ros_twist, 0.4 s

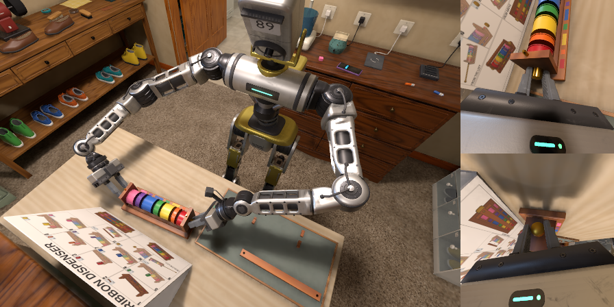R 548 -338 48, 18 73 -66, -93 -8 -35, 27. L 519 -42 51, 44 -67 -60, -84 -8 -53, 21. Base. Camera 688 178 799, -53 -27 -81, -47 88 1

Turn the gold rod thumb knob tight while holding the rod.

right_twist: {linear: {x: 0.002, y: 0.000, z: 0.000}, angular: {x: -0.02, y: 0.35, z: 0.00}}
right_gripper: {position: 0.018}
left_twist: {linear: {x: -0.003, y: 0.001, z: -0.002}, angular: {x: 0.04, y: -0.49, z: 0.01}}
left_gripper: {position: 0.012}
cmd_vel: {linear: {x: 0.000, y: 0.000}, angular: {z: 0.000}}
